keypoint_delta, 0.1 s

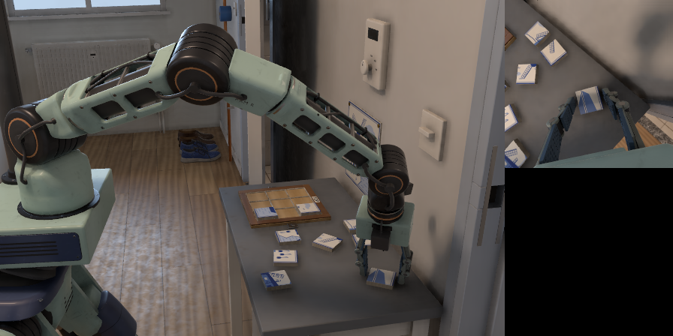R 252 603 917, 12 93 36, 93 2 -38, 63. Base. Camera 631, -1 38 93, 100 2 0

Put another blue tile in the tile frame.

R500500500516501494484500507 B500500500
